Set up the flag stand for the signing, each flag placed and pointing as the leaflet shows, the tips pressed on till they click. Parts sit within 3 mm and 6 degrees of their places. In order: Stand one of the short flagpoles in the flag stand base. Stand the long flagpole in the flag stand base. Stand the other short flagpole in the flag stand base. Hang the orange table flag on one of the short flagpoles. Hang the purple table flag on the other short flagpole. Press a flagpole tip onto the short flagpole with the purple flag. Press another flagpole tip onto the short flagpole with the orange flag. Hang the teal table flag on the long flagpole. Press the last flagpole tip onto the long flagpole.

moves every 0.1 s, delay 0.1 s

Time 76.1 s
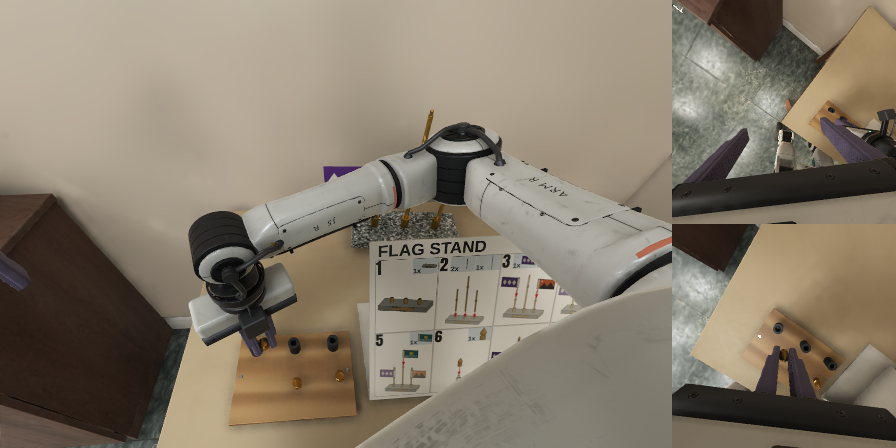C546 R471627301499600500586500551015e541554327 L413562275500600501566499575128e379506208 E472546

R527479539500497499500
R527482540500497500500
R527482541500497500500
R528482541500497499500
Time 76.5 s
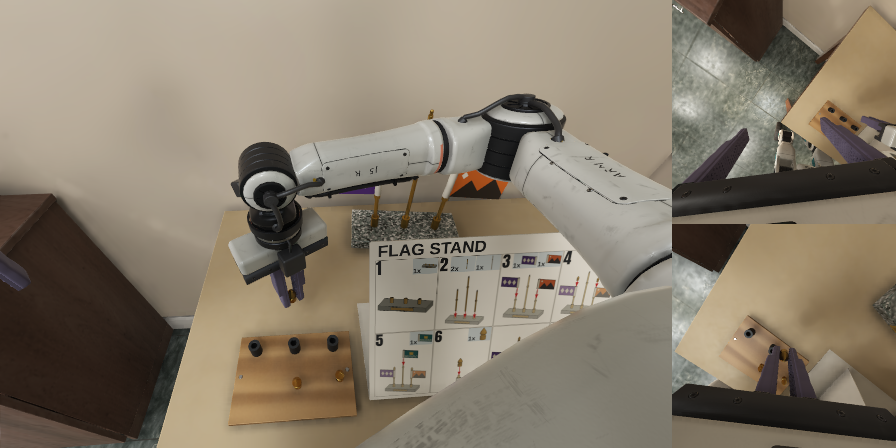C546 R482618318499600500583500555015e557547330 L413562275500600501566499575128e380506208 E472546

R527482541500497499500
R527483541500497500500
R528482541500497500500e522486497
R528482541500497499500e518486497
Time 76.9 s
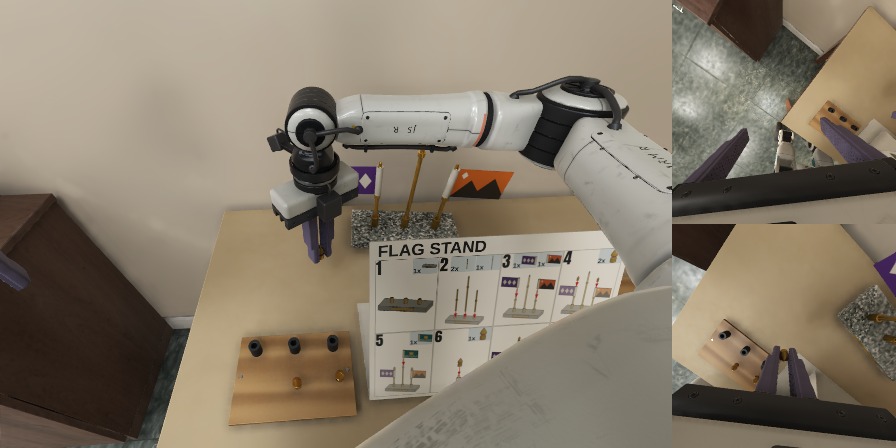C546 R494610336499600500581501559015e570543329 L413562275500600501566499575128e380506208 E472546

R527482541501497499500e514490497
R527482541501497500500
R528482541501497500500
R527482541501497500500
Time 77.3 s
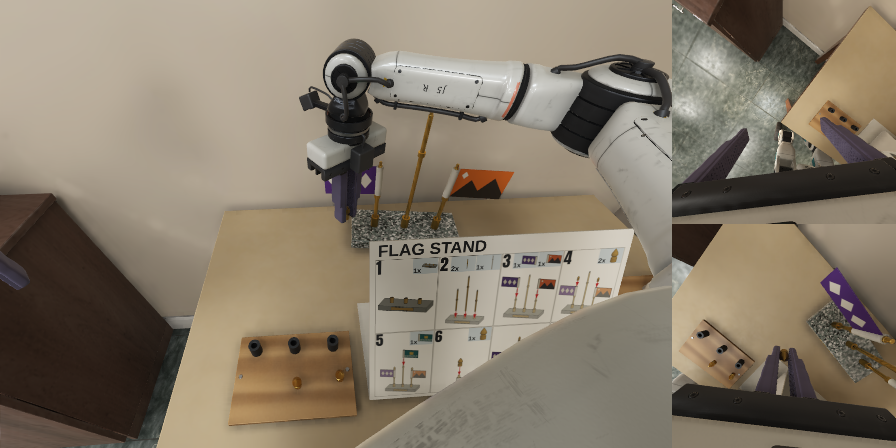C546 R507602354500600500578500563015e577538327 L413562275500600501566499575128e380506208 E472546

R527482541500497499500
R527482540500497499500
R525483537501497500500
R522486533501498500500
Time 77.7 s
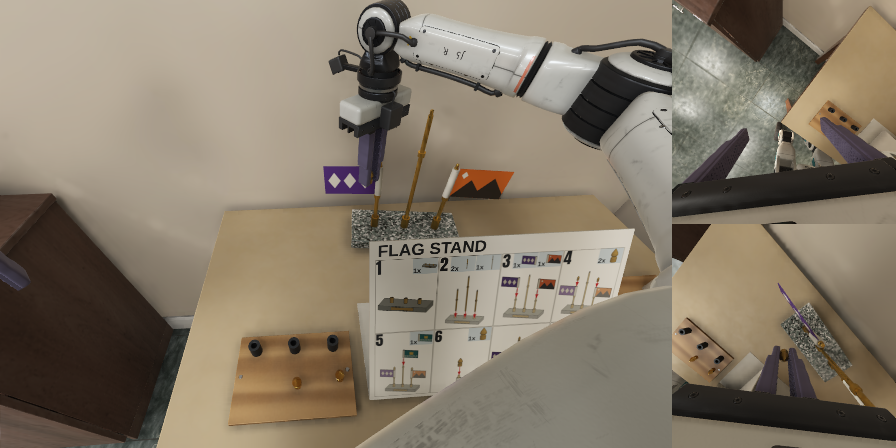C546 R519594372500600499575501567015e578535327 L413562275500600501566499575128e380506208 E472546

R516490524501498499500
R509494515
R504497506
hold
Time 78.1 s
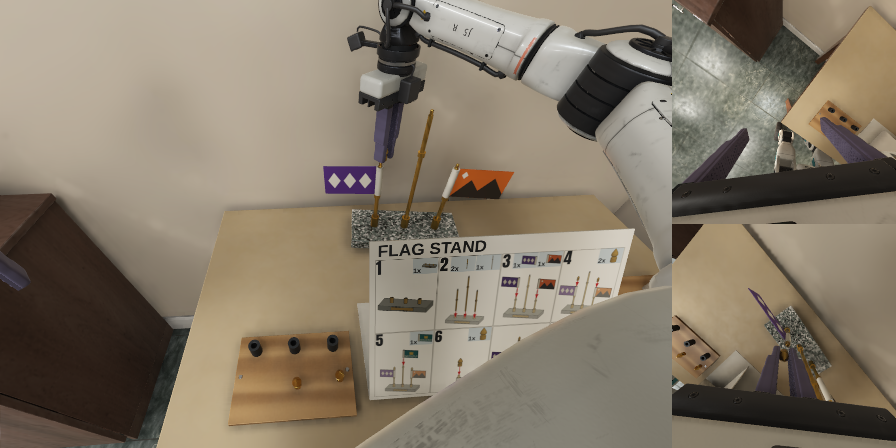C546 R526589383500600499573500569015e575532328 L413562275500600501566500575128e380506208 E472546

R500500500
hold
hold
R499502502
R498503503
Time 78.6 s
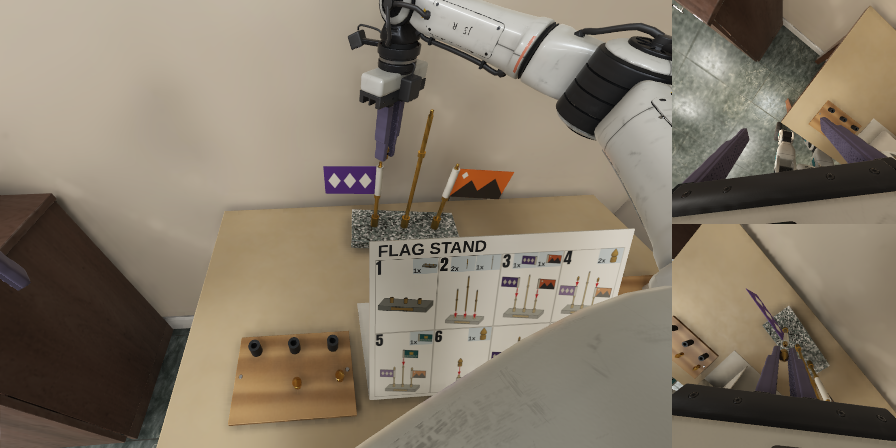C546 R526589383500600500573500569015e575532328 L413562275500600500566499575128e380506208 E472546

R498504504
R498504503
R498505502
R499505502
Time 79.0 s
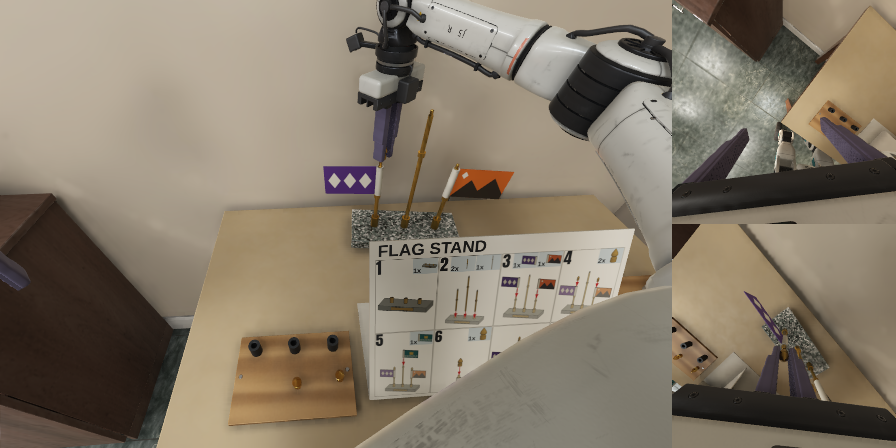C546 R525590385500600500573500569015e573533328 L413562275500600500566500575128e380506208 E472546

R500505501
R500505500
R500505500
R500505500
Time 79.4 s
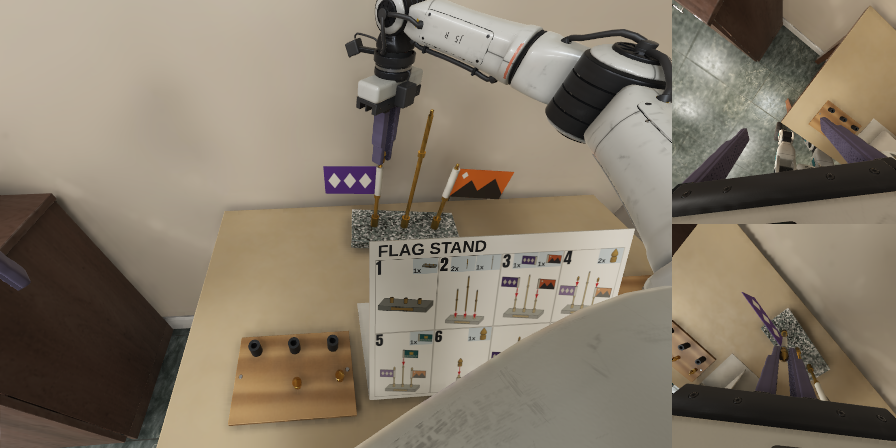C546 R525593385500600500573500569015e573534328 L413562275500600500566500575128e380506208 E472546

R500504500
R500504500
R500505500
R500505500
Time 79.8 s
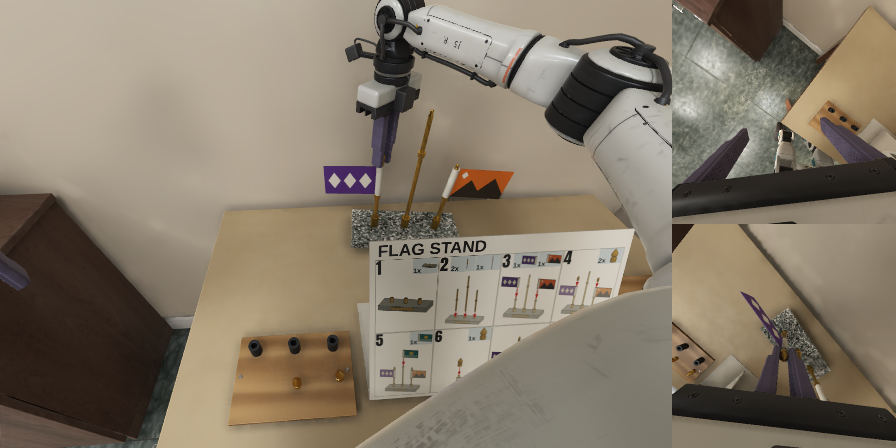C546 R525594385500600500573500569015e573535328 L413562275500600500566500575128e380506208 E472546

R500506500
R500509500
R501511500
R502511500
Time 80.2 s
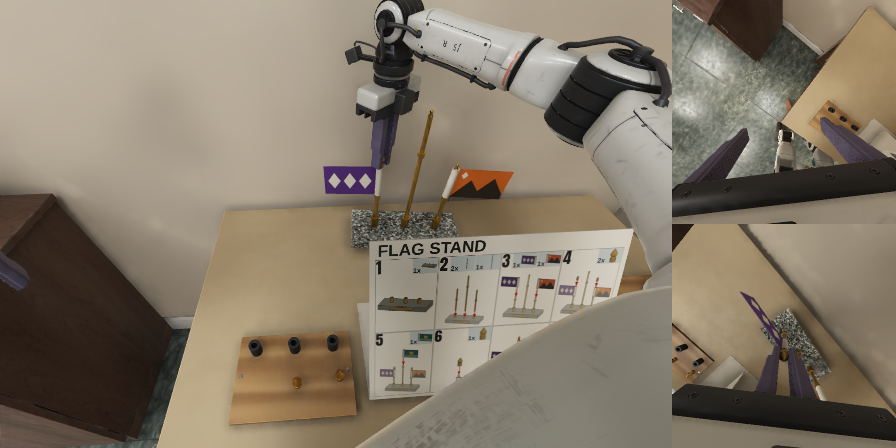C546 R525595386500600500573500569015e573535329 L413562275500600501566499575128e380506208 E472546

R502511500
hold
hold
hold
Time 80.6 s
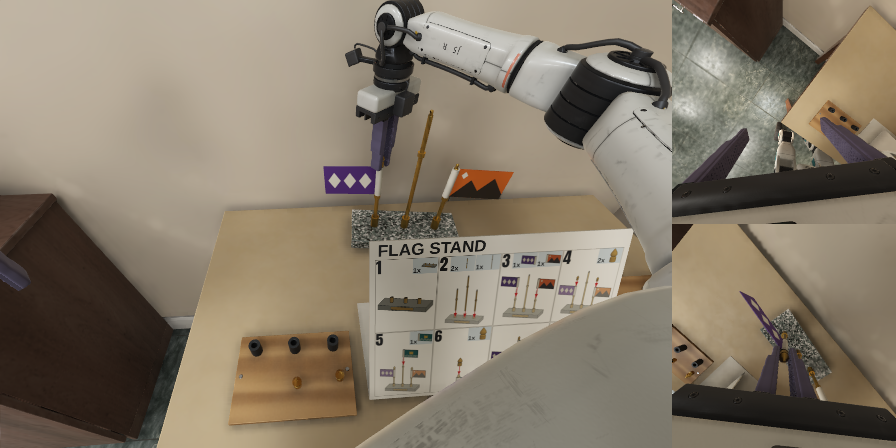C546 R525596386500600501573500569016e573536329 L413562275500600501566499575128e380506208 E472546

R501504500499500500519
R501500500
R501496500
R500489499
R498475498
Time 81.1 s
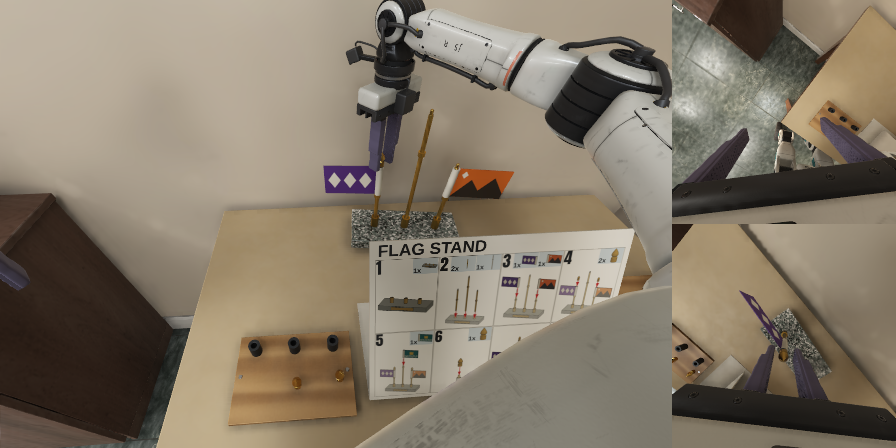C546 R525595385500600500573500569035e573535328 L413562275500600500566500575128e380506208 E472546

R496466495
R490471488
R483484479
R476500471
